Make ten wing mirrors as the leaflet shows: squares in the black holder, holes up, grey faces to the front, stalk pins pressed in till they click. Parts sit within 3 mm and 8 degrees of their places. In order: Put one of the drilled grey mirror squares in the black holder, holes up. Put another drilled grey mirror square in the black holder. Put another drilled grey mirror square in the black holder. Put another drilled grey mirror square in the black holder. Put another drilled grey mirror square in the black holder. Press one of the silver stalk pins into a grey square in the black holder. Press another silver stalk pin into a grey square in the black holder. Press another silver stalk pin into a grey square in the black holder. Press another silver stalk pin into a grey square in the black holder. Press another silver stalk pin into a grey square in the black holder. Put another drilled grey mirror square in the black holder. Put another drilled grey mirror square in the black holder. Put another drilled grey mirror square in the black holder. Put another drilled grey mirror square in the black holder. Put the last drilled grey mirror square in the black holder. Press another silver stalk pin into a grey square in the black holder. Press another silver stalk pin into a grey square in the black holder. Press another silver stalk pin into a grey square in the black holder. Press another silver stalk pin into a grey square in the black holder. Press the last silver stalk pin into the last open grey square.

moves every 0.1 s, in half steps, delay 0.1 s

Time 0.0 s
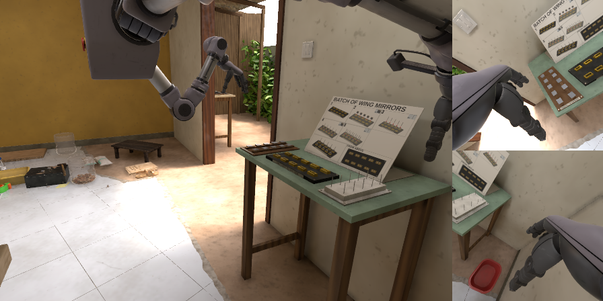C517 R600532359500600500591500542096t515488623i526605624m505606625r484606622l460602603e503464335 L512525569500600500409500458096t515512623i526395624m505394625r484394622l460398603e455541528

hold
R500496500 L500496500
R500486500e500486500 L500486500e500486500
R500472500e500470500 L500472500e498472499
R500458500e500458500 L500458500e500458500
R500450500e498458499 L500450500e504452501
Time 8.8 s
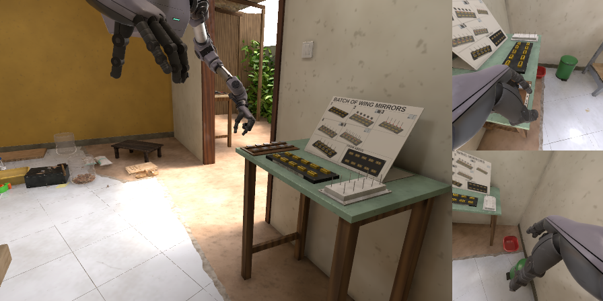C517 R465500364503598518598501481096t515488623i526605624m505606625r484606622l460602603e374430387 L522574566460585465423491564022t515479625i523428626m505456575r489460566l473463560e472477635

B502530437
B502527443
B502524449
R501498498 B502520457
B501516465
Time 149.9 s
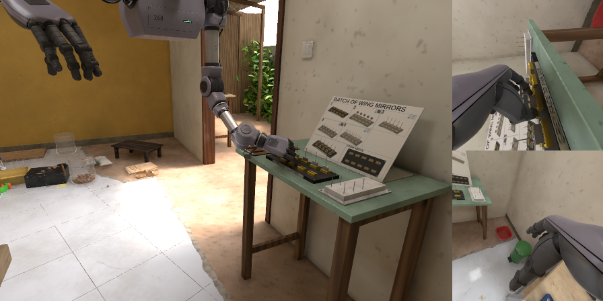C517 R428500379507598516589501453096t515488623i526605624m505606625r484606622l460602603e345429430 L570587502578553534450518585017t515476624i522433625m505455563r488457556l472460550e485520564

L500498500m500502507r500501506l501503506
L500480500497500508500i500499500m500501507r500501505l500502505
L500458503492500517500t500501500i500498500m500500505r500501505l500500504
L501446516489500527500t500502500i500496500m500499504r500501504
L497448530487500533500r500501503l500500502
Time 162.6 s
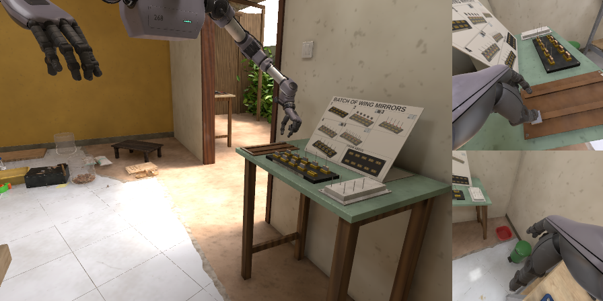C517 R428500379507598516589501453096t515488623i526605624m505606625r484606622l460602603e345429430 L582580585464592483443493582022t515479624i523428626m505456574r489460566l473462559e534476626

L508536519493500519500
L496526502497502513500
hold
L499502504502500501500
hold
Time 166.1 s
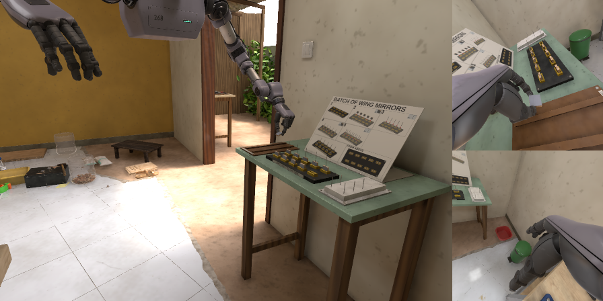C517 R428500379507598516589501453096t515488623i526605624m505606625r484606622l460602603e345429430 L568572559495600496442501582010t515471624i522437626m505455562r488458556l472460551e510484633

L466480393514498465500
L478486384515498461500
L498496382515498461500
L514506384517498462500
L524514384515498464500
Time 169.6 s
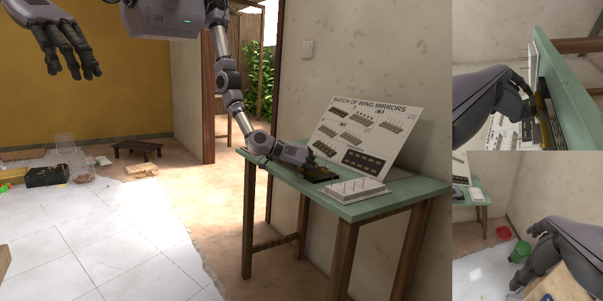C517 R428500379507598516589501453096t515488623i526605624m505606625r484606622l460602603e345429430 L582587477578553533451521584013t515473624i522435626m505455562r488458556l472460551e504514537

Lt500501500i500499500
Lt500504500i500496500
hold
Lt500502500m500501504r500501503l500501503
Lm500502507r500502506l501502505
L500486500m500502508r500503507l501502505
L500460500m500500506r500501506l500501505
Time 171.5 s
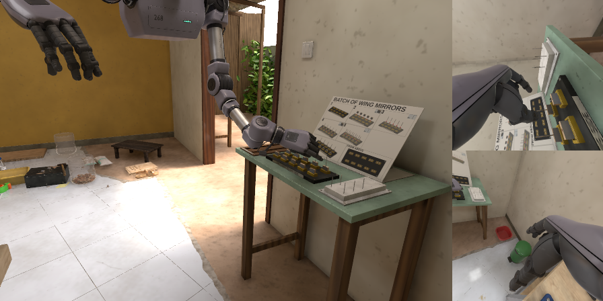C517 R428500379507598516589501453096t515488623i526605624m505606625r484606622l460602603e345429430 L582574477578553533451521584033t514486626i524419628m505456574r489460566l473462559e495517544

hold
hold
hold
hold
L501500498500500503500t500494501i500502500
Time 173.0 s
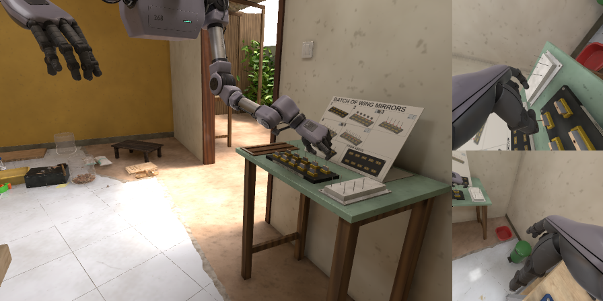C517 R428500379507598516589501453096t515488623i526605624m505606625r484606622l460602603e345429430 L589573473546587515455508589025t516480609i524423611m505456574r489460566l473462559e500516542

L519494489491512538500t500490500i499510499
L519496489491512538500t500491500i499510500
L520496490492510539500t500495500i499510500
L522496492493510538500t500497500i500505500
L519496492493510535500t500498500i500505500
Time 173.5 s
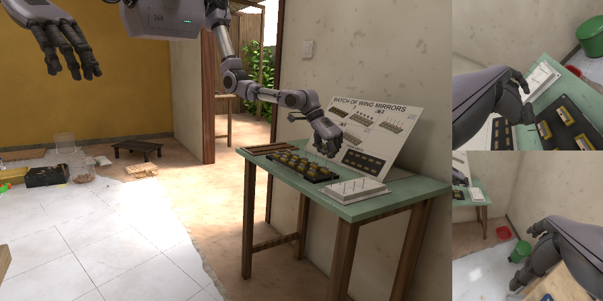C517 R428500379507598516589501453096t515488623i526605624m505606625r484606622l460602603e345429430 L592573471520598506462502592007t516468609i522437610m505456574r489460566l473462559e512513541

L515496494494508528500t500505499i500503499m500500499
L511498496495504519500t500504500i500501500m500500501
L504500498496502512500t500501500i500501500m500500501
L504500498497502508500t500500499i500501500m500500501
Lt500496498i500504498m500500498r500500499l500500499
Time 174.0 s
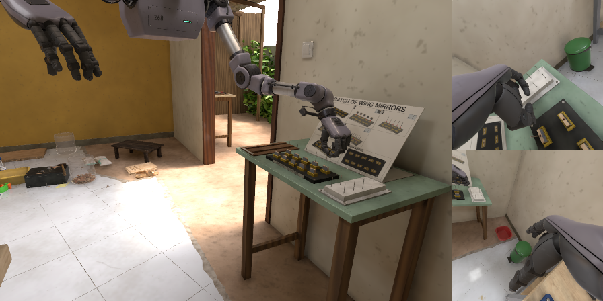C517 R428500379507598516589501453096t515488623i526605624m505606625r484606622l460602603e345429430 L595572469501600500467500594007t516470608i522440610m505456575r489460566l473462559e525507539

Lt500497500i500500499m500500499r500500501l500500501
Lt500497500i500501499r500500499l500500501
Lt500496499i500503499m500500498r500500498l500500498
Lt501494498i500505498m500500497r500500497 B501500500
Lt500501501i500498501m500500501r500500501l500500501 B510499500
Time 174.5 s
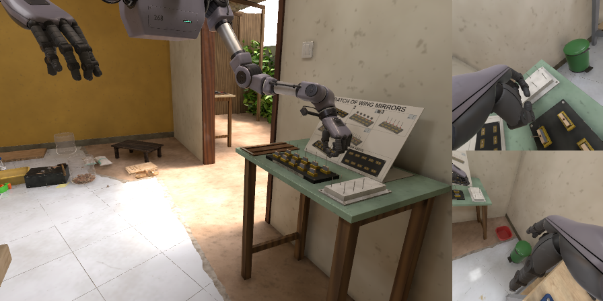C517 R428500379507598517589501454096t515488623i526605624m505606625r484606622l460602603e345429430 L595572469500600500467500595000t516465607i522445607m505456572r489460564l473462558e526507539

Lt499502502l500500502 B524498500
Lt499503502 B540497500
Li500498501 B551496500
B555496500
B552496500
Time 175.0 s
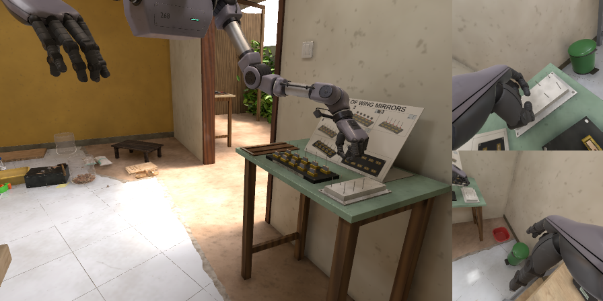C517 R440500362507598516589501453096t515488623i526605624m505606625r484606622l460602603e357429414 L607572453500600500467500594003t515467609i522440609m505456574r489460566l473462560e537507523

B542496500
B526497500
L496502505
hold
hold
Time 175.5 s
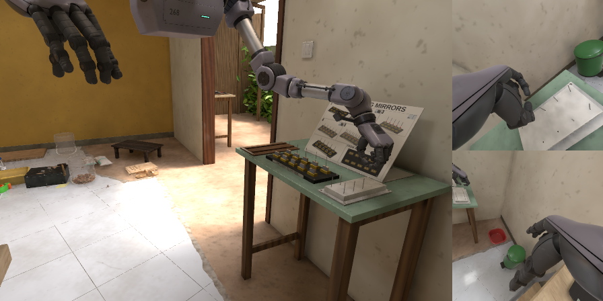C517 R446500353507598517589501454096t515488623i526605624m505606625r484606622l460602603e364429404 L614572443500600500467500595004t515467609i522440609m505456574r489460566l473462560e544507513

hold
hold
hold
L500518500
L500536500
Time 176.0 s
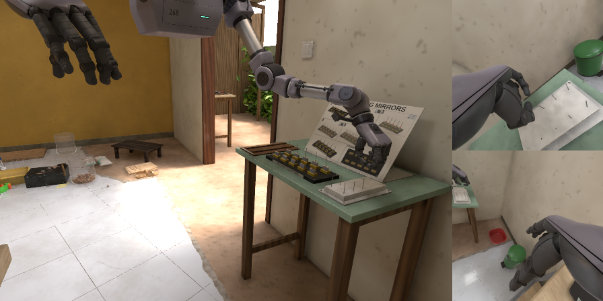C517 R446500353507598517589501454096t515488623i526605624m505606625r484606622l460602603e364429404 L614573443500600500467500594004t515467609i522440609m505456574r489460566l473462560e544507513

L500550500
L500556500
L500554500
L500548500
L500540500
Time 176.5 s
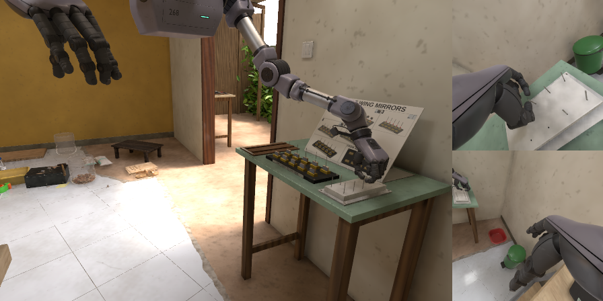C517 R446500353507598516589501453096t515488623i526605624m505606625r484606622l460602603e364429404 L614587443500600500467500595004t515467609i522440609m505456574r489460566l473462560e548502507

L500530500
L500516500
hold
hold
hold
hold
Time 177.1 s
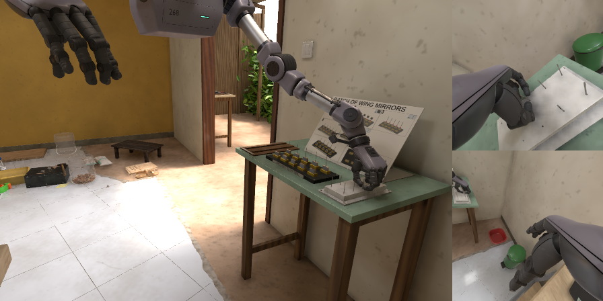C517 R446500353507598516589501454096t515488623i526605624m505606625r484606622l460602603e364429404 L614591443500600500467500595004t515467609i522440609m505456574r489460566l473462560e551498503

hold
L499500502
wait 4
L501498498
hold
hold
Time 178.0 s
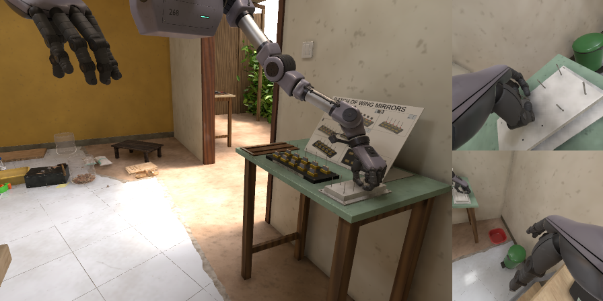C517 R446500353507598517589501453096t515488623i526605624m505606625r484606622l460602603e364429404 L614591443500600500467500594004t515467609i522440609m505456574r489460566l473462560e551498504

hold
Lt500497500i500502500
Lt500494500i499505500
hold
Lt500496500i499505500
Lt500497500i499505500
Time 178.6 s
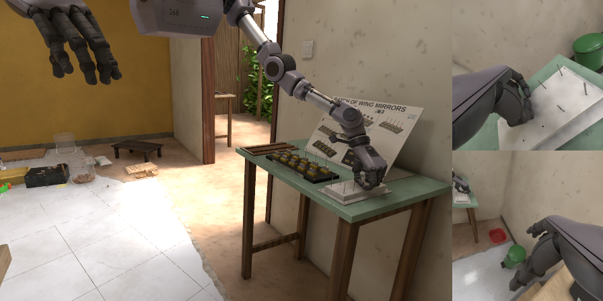C517 R446500353507598516589501453096t515488623i526605624m505606625r484606622l460602603e364429404 L614590443500600500467500595000t515462609i522444610m505456574r489460566l473462560e551498504

Lt500497500i499505500
Lt500500499i500501499
Lt502493495i500506495m500500499r500500499l500500499
Lt503486491i499512490m500500497r500500497l500500497
Lt504482489i499516488
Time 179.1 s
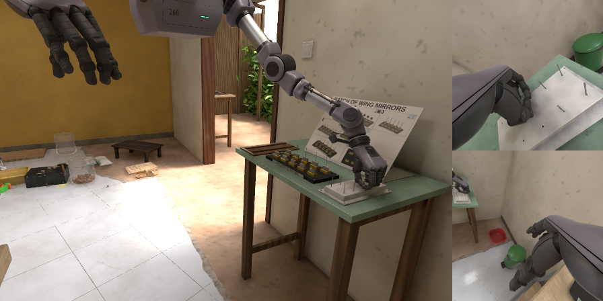C517 R446500353507598516589501453096t515488623i526605624m505606625r484606622l460602603e364429404 L614590443500600500467500595000t515460608i521448609m505456574r489460566l473462559e551498504

Lt503484491i499515490m500500497r500500497
Lt502489494i499511493m500500497r500500497l500500498
Lt502493496i499508495m500500497l500500498
Lm500500497r500500497l500500498
Lm500500497l500500498
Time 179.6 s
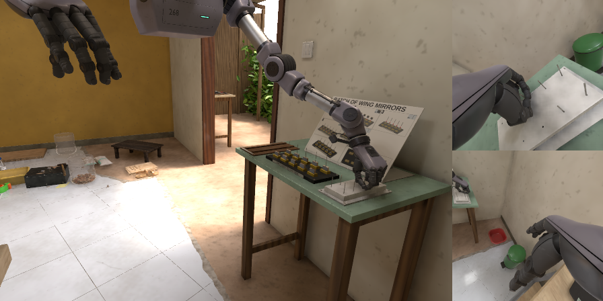C517 R446500353507598516589501453096t515488623i526605624m505606625r484606622l460602603e364429404 L614590443500600500467500594000t515459608i521448609m505456569r489460561l473462555e551498504

L502498501m500500497r500499497l500499498
L502486501
L500470500m500500497r500499498l500499498
L499464502
L500466500
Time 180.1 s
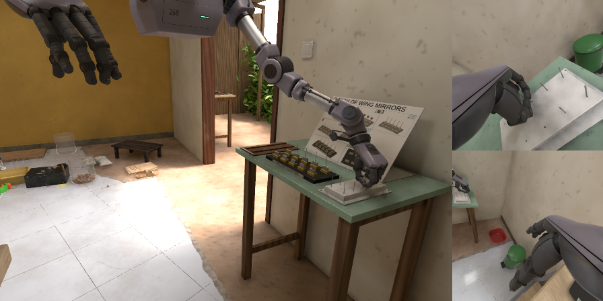C517 R446500353507598517589501454096t515488623i526605624m505606625r484606622l460602603e364429404 L614586443500600500467500594000t515459608i521448609m505456564r488459557l473461552e547503508

L500480500t502492495i499509494m500499499r500499499l500499499
L500492500t502493496i499508495
Lr500499499l500499499
hold
L499496502
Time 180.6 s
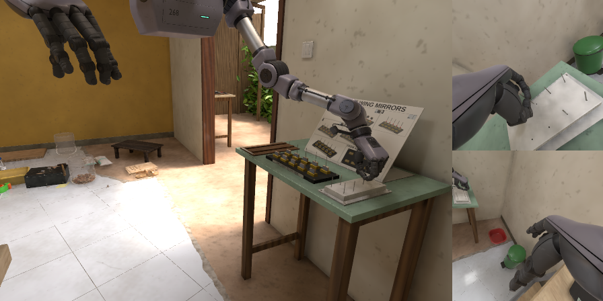C517 R446500353507598516589501453096t515488623i526605624m505606625r484606622l460602603e364429404 L613583443500600500467500594000t515460608i521448609m505455563r488457556l472460551e546504509

L493482515
L482468534
L463476565499500502500t502491496i499509494
L447490585t503489495i499510493
L439500599499500502500t503488493i499512491
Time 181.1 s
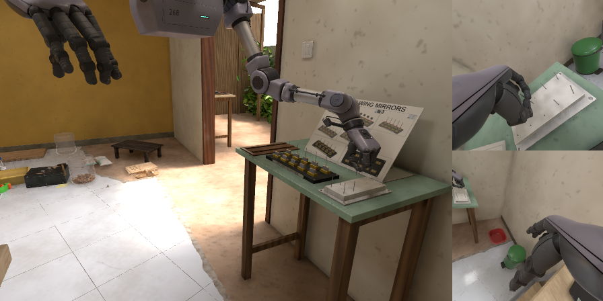C517 R446500353507598516589501454096t515488623i526605624m505606625r484606622l460602603e364429404 L608578452500600499467501594000t515459608i521448609m505455563r488457556l472460551e540511520

L437502601497500500500t504486492i499514490
L440502598t504484490i499516488
L440502598498500503500t504482489i499517487
L440502598498500503500
L440502598
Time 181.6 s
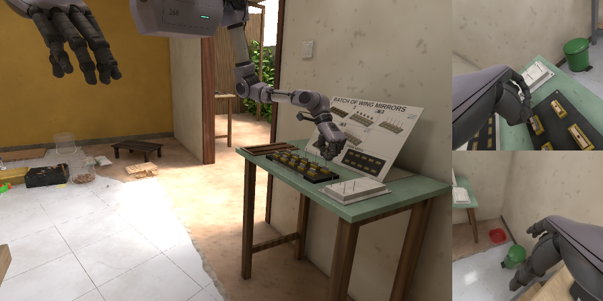C517 R446500353507598517589501454096t515488623i526605624m505606625r484606622l460602603e364429404 L591578479500600497467503594000t514459608i521448609m505455563r488457556l472460551e524517556

L439502599496500502500
L437502601
L437502601
L440502598499500502500
L442502594
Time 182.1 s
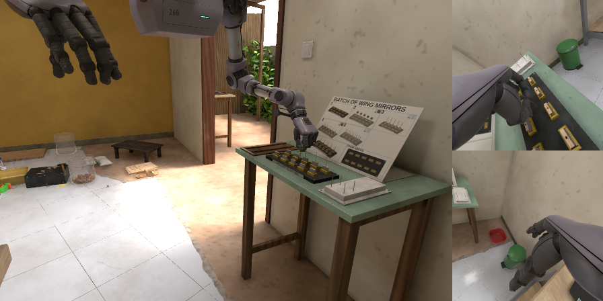C517 R446500353507598517589501454096t515488623i526605624m505606625r484606622l460602603e364429404 L576578502500600496467504594000t514459608i521448609m505455563r488457556l472460551e516510580

L441502596497500500500
L444502588
L450504580498502503500
L467512556
L479520537500500500500
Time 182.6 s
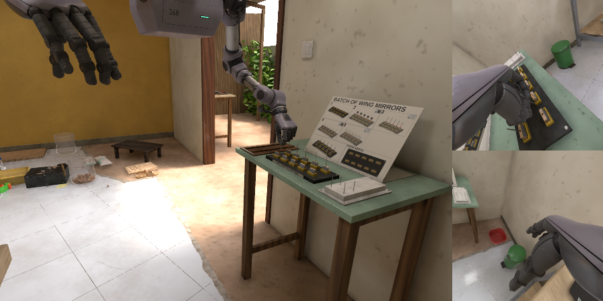C517 R446500353507598517589501453096t515488623i526605624m505606625r484606622l460602603e364429404 L561579526499600494468506594000t514459608i521448609m505455563r488457556l472460551e511491605

L489518517
L496508505500500500500
hold
hold
L498506499
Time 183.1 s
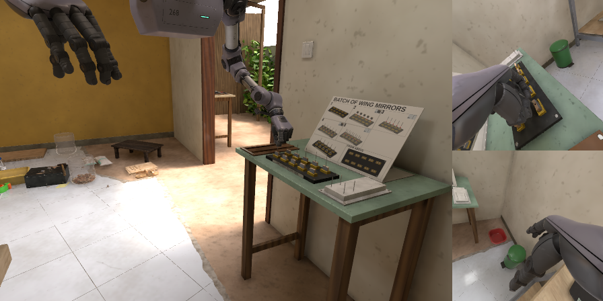C517 R446500353507598516589501453096t515488623i526605624m505606625r484606622l460602603e364429404 L560581528499600494467506594000t514459608i521448609m505455563r488457556l472460551e509491605

L498512499
hold
hold
hold
Lt507483489i499517486
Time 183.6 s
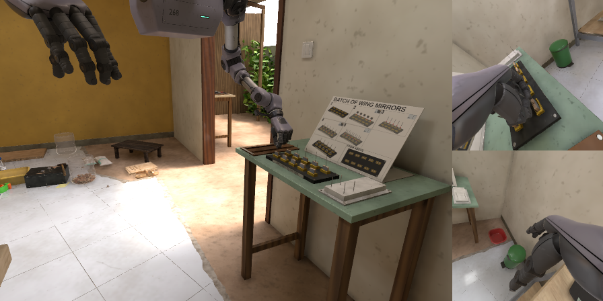C517 R446500353507598516589501454096t515488623i526605624m505606625r484606622l460602603e364429404 L560583528499600494467506594000t514459608i521448609m505455563r488457556l472460551e508492605

L500502500
L500504500
L500506500t506484490
L500508500t505488493i499513490m500499499r500499500
L499510502t505489494i499512491
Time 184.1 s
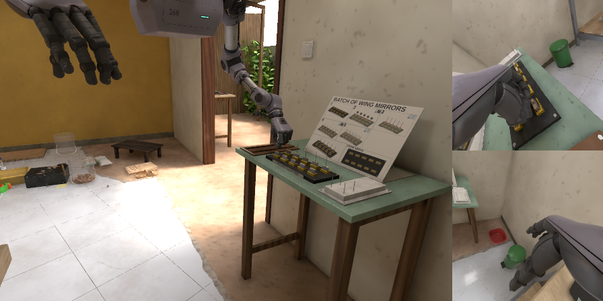C517 R446500353507598516589501454096t515488623i526605624m505606625r484606622l460602603e364429404 L560584528499600493467506594000t514459608i521448609m505455562r488457556l472460551e508492604

L499512502t506487493i499514490
L496512502t506485491i499515488
L496512502t506483490i499517487m500501501
L496514502i499517486
L496516502
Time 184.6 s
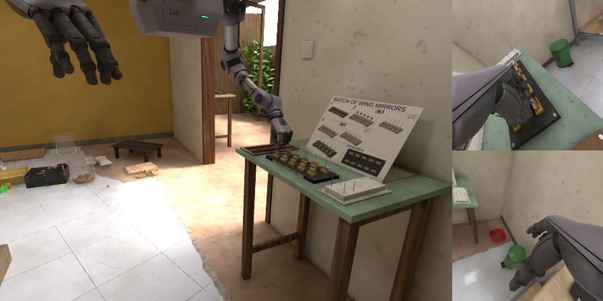C517 R447500353507598517589501454096t515488623i526605624m505606625r484606622l460602603e364429404 L560585527499600493467506594000t514459607i521448609m505455563r488456556l472460551e508493603

L495518504
L495518504
L496516502
hold
hold
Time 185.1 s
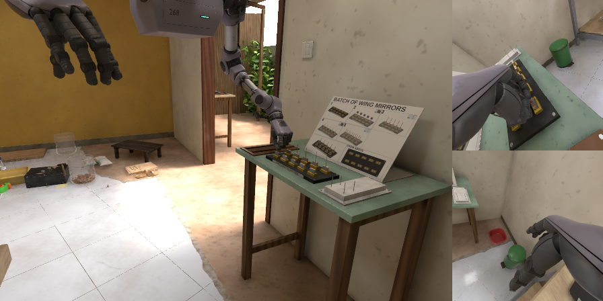C517 R447500353507598517589501453096t515488623i526605624m505606625r484606622l460602603e364429404 L560586528499600493467506594000t514460607i521449608m505455563r488456556l472460551e508494603

L497506500t506485492i499515489
L500500500t502493497i499507496
L500500500t500501500i500500499
Li500499500
hold
Lt500501500i500498500
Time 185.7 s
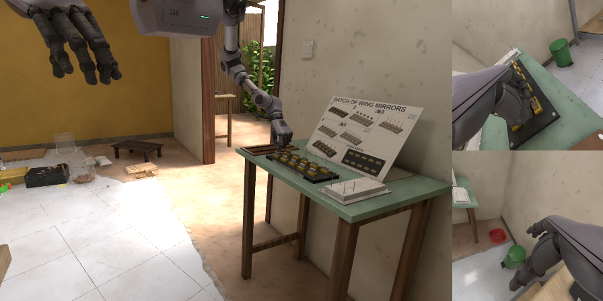C517 R446500353507598517589501453096t515488623i526605624m505606625r484606622l460602603e364429404 L560586528499600494467506594000t513461607i521448609m505455563r488456556l472460551e508494603

Lt500503500i500497500
Lt500505500i500495500
Lt501504500i501495500m500501502r500501502l500501502
Li500496501m500501506r500501505l500501504
Lt501501501m500502507r500501505l500501505
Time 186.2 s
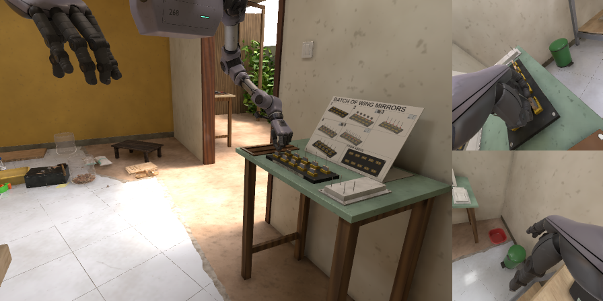C517 R446500353507598516589501454096t515488623i526605624m505606625r484606622l460602603e364429404 L560586528499600494467506594001t514465607i522442609m505456564r488457557l472461552e508494603

L500496500t501501501m500501507r500501505l500501505
L500474500m500500505r500501505l500501504
L502450497m500499504r500502504l500501503
L514438475r500502503l500501502
L526446447
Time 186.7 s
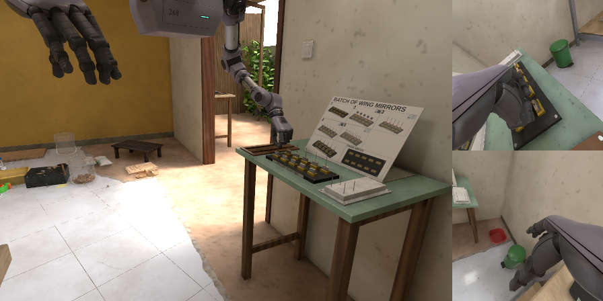C517 R446500353507598517589501454096t515488623i526605624m505606625r484606622l460602603e364429404 L560580527499600494467506594003t515466608i522441610m505457573r489459564l473462558e509490606

L538468418503500500500r500500501
L546492401
L549504394
L550506392503500500500
L551504395
